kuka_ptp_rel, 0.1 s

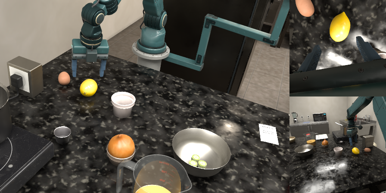R joints -1 34 86 16 66 127, 491 -30 105, -10 -12 -99, -64 77 -3, 80. Camera 1305 481 672, -78 -29 -56, -41 90 12

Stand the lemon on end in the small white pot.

PTP_REL {A1 0.24, A2 0.93, A3 -1.32, A4 0.15, A5 1.63, A6 3.34}
